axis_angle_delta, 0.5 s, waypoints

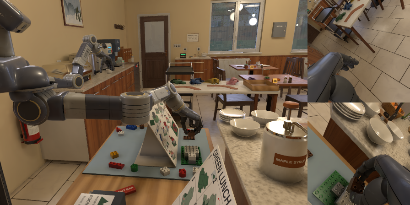R 686 -285 126, 1 0 -100, 86 -51 1, 25, tips 15 27 124, 23 67 125, 6 67 125, -10 42 56, -22 42 51. L 620 470 357, 0 0 -100, -94 -34 0, 96, tips 15 12 123, 21 -106 124, 4 -106 125, -13 -107 122, -28 -104 102. Base. Camera 15 -914 548, 56 77 -29, 80 -60 -3

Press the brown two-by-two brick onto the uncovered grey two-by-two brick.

right position: 1.3 0.9 -4.3; rotation: 0.01 0.06 -1.00 12.5; gripper: 1.1; thumb: 0.3 3.1 -1.2; index: -0.2 -1.6 -0.5; middle: -0.1 -1.7 -0.7; ring: 0.0 0.0 0.0; little: 0.0 0.0 0.0
left position: 0.0 0.0 -0.1
base: 0.0 0.0 0.0
